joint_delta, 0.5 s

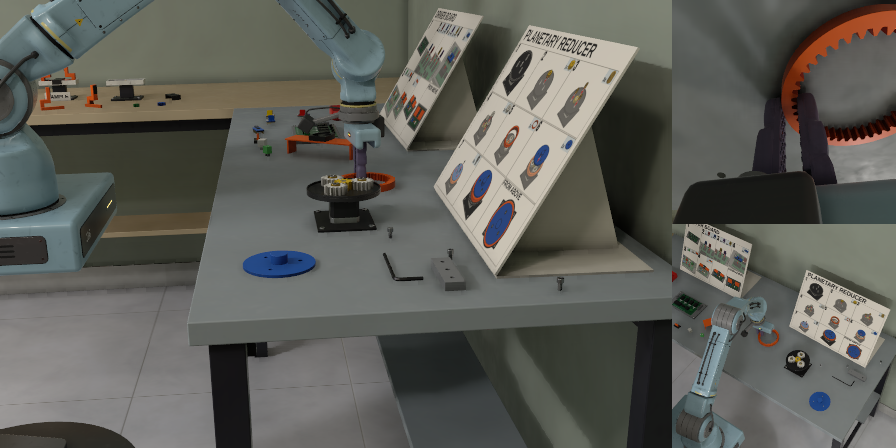R joints -10 49 5 88 -18 49 -2, 625 135 17, 0 1 -100, 11 -99 -1, 10. Torso joints 416. Camera 469 -1267 349, 8 95 -29, 100 -9 -2

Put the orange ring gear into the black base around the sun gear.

R516455489513507535509490
